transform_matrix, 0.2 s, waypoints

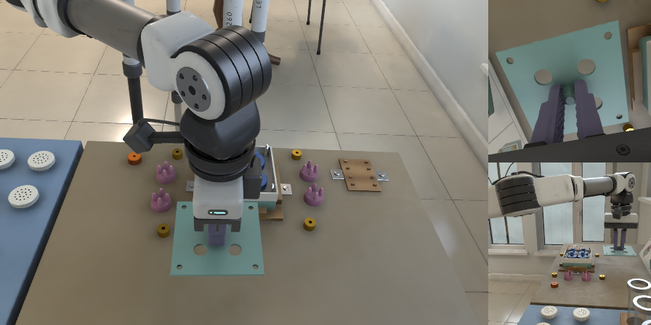R 746 374 93, -2 1 -100, -93 -36 1, 12. Base. Camera 1017 473 489, -70 -19 -69, -34 94 8
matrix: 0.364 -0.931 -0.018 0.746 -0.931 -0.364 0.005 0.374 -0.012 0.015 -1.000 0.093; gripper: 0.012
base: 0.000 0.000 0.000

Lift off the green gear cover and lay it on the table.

matrix: 0.365 -0.931 -0.009 0.760 -0.931 -0.365 0.006 0.376 -0.009 0.006 -1.000 0.051; gripper: 0.007
